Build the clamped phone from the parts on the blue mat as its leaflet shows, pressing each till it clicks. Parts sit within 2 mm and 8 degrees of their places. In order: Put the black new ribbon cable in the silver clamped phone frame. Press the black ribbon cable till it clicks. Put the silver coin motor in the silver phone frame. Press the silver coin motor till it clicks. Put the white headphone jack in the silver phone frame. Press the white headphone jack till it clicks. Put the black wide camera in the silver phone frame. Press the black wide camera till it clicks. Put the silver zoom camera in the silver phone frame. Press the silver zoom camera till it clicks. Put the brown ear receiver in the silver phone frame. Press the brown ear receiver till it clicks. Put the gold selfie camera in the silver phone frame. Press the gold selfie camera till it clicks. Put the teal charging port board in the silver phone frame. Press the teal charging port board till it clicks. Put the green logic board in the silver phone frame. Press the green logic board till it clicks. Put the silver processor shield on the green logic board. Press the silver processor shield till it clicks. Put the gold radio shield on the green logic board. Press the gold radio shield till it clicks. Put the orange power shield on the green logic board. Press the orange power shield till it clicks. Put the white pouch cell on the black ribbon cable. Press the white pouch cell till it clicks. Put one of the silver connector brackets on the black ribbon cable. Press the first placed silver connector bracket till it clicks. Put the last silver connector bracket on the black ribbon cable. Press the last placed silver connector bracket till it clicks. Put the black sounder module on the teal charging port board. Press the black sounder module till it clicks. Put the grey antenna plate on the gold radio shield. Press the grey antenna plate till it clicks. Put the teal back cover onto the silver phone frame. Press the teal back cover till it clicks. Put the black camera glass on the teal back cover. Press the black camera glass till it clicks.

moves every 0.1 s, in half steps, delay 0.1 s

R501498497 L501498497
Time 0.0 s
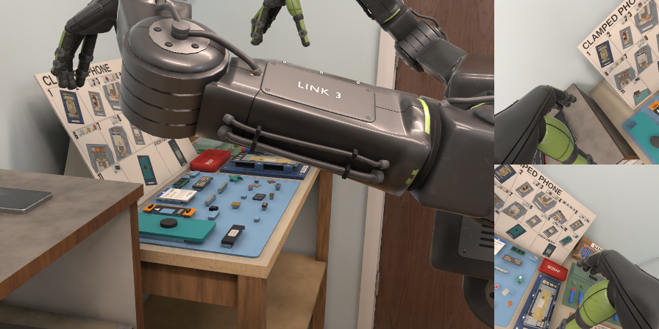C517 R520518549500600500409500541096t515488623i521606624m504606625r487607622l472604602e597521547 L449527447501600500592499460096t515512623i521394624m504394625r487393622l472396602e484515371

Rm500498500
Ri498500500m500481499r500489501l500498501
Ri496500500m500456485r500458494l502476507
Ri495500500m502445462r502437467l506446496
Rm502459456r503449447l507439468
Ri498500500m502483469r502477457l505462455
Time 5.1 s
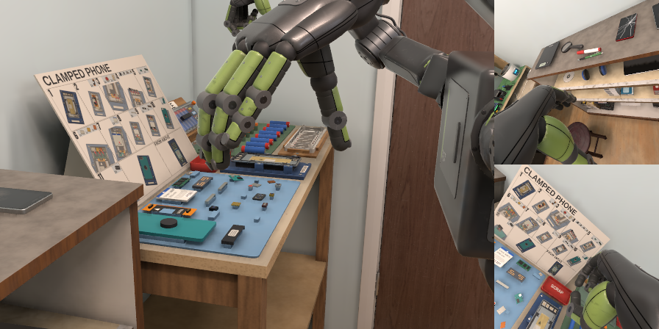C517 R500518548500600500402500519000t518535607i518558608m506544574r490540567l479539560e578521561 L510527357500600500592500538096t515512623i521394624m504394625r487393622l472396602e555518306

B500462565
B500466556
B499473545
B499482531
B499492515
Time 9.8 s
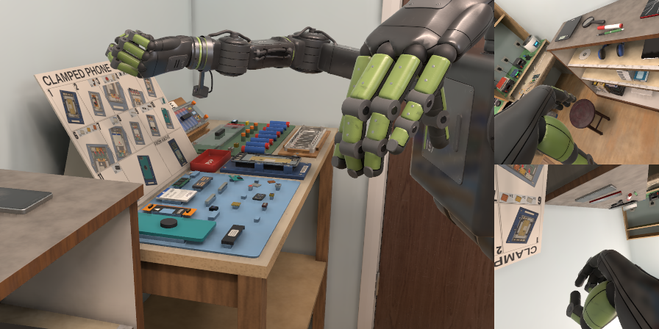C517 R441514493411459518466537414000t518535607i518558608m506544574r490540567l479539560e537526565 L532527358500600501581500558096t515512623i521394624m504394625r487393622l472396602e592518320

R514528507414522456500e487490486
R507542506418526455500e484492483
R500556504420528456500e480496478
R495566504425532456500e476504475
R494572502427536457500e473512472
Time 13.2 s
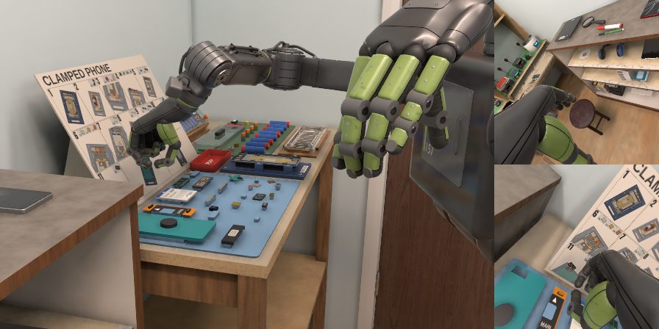C517 R459574488500600500405500531000t518538606i519555608m506544574r490540567l479539560e522533546 L532527357500600501581499558096t515512623i521394624m504394625r487393622l472396602e592518320

R533556512t500503500e514522522
R513560505t500503500
R503546501t500500499
R503532501t500502498i500497498m500500498r500500498l500500499
R501514502m500500497r500500497l500500497
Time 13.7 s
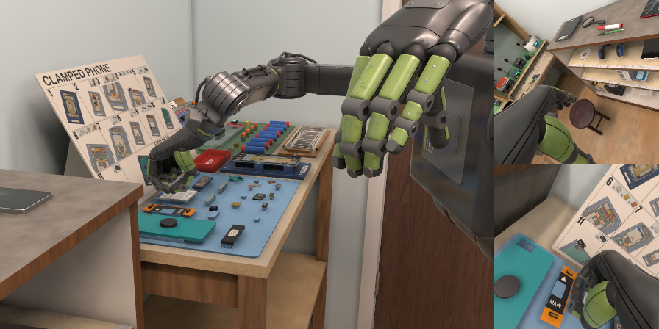C517 R465587490500600500405500531000t518540607i519552608m506544574r490540567l479539560e525539551 L532527358500600501581499558096t515512623i521394624m504394625r487393622l472396602e592518320

R501504502t500503498i500496498m500500497r500500497
Rt500502499i500497499m500500497r500500497l501500497
Rm500500497l500501498
Rr500501498
R503502501
R503508501r500501499
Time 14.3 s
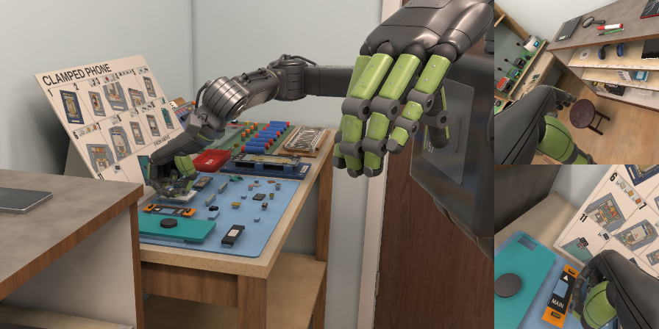C517 R465589490500600500405500531000t517540606i519551608m506544569r490541562l478540555e525540551 L532527357500600501581500558096t515512623i521394624m504394625r487393622l472396602e592518320

R501510502
R501506502
R501504502t500502499i500499499r500500499
hold
hold
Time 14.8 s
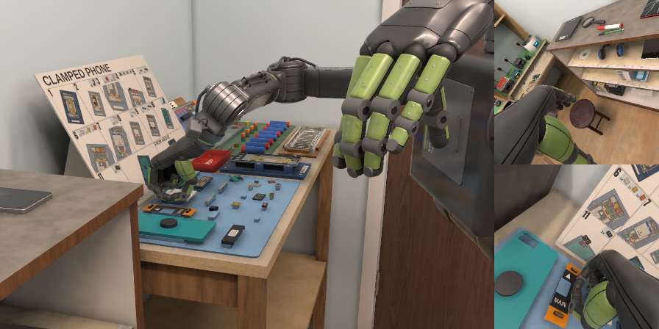C517 R465591490500600500405500531000t517540606i519551608m506544569r490541561l478540555e525541551 L532527358500600501581500558096t515512623i521394624m504394625r487393622l472396602e592518320

R503500501
R503502501
R501502502
R501502502
hold
R503502501
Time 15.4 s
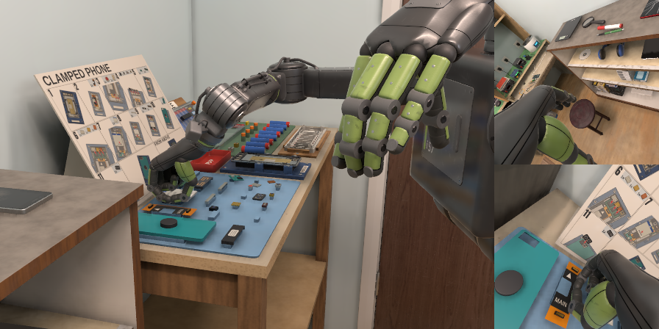C517 R465592490500600500405500531000t517540606i519552608m506544569r490541560l478540555e525542551 L532527358500600501581500558096t515512623i521394624m504394625r487393622l472396602e592518320

hold
R501502502
hold
R501500502
R501500502t501501499
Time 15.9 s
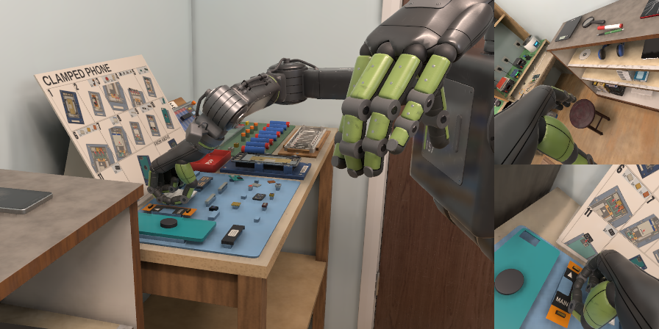C517 R465593490500600500405500531000t517540606i519552608m506544569r490541560l478540555e525542551 L532527358500600501581500558096t515512623i521394624m504394625r487393622l472396602e592518320

R501502502
hold
R501500502
R502500499t500502499
R502502499
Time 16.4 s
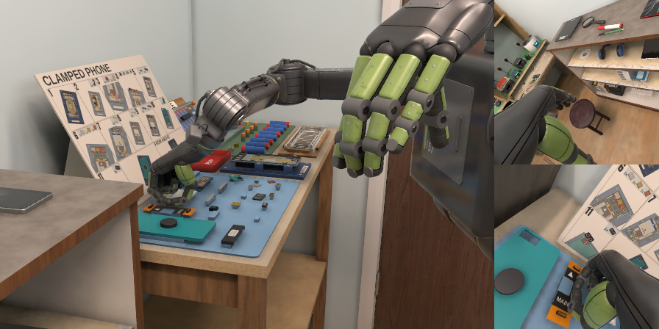C517 R465593490500600500405500531000t518540606i519551608m506544569r490541560l478540555e525542551 L532527358500600501581500558096t515512623i521394624m504394625r487393622l472396602e592518320

R501502502
hold
R501500502
R501502502
hold
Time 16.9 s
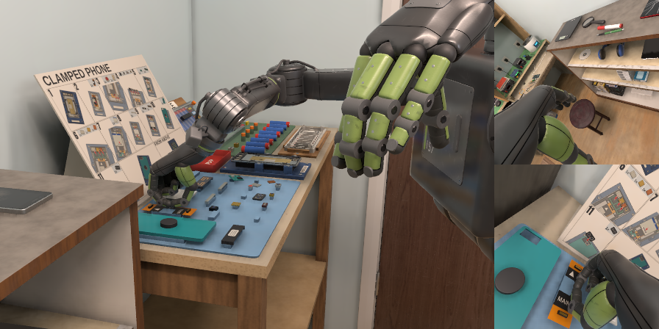C517 R465594490500600500405500531000t518540606i519551608m506544569r490541560l478540555e525543551 L532527358500600501581500558096t515512623i521394624m504394625r487393622l472396602e592518320

R501500502
R503502501
hold
R501498502
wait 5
R503500501
R503502501
hold
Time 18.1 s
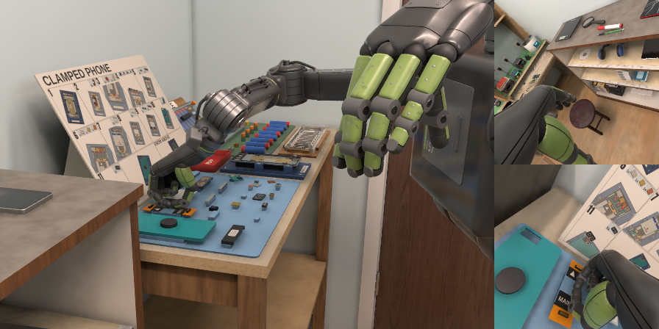C517 R465595490500600500405500531000t518540606i519551607m506544569r490541560l478540555e525543551 L532527358500600501581500558096t515512623i521394624m504394625r487393622l472396602e592518320

hold
R501496502
R501488502
R501476502
R501470502
R503480501
R503492501i500498499
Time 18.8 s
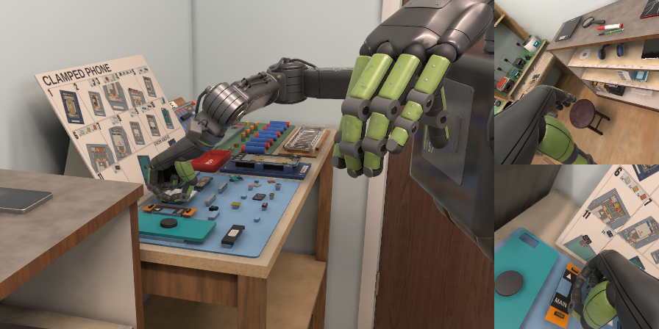C517 R465591490500600500405500531000t518540606i519552608m506544569r490541560l478540555e525541551 L532527358500600501581500558096t515512623i521394624m504394625r487393622l472396602e592518320

hold
hold
R499484503
R494470502t500501500i500500499m500500501r500500501l501500501
R476466504t500498500i500504500m500500502r500499503l500500502
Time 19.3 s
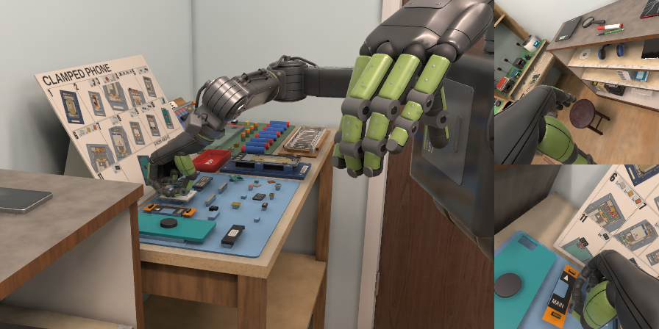C517 R465588490500600500405500531000t518540606i519551607m506544569r490541560l478540555e525541551 L532527358500600501581500558096t515512623i521394624m504394625r487393622l472396602e592518320

R457476505t500496501i499507501r500499505l500500503
R454498504i499506501m500500502l500500502
R465516504m500500502
R482524503t500499500m500500502r500500501l500499501
R494520502m500500502
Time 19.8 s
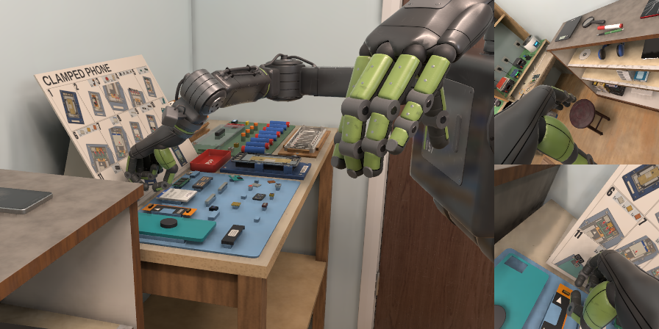C517 R455587491501600500405501531000t518536607i518558608m507544572r490540565l478540558e523540547 L532527357500600501581500558096t515512623i521394624m504394625r487393622l472396602e592518320

R503510501m500500502
Rl501500501
hold
hold
R500508500498502501500e500498500
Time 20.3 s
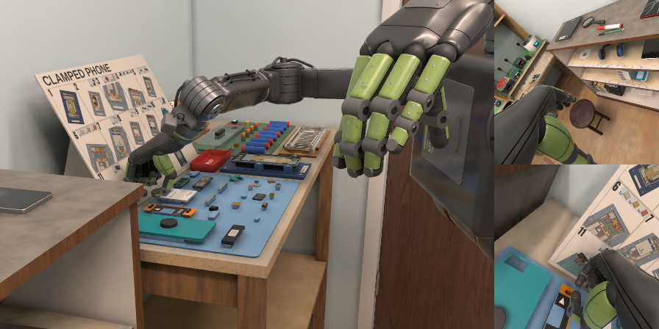C517 R455589491500600500405500531001t518536606i518559608m507543574r490540566l479539560e523541547 L532527357500600501581500558096t515512623i521394624m504394625r487393622l472396602e592518320

R500516500
R502518499
R502516499
R500510500
R501506502
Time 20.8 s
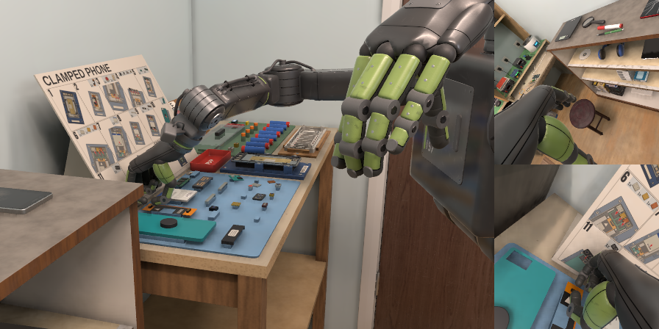C517 R455593491500600500405500531001t518536606i518559608m507543574r490540566l479539560e523543546 L532527357500600501581500558096t515512623i521394624m504394625r487393622l472396602e592518320

hold
hold
hold
R503500501t500504500i501494500
hold
Ri501494499
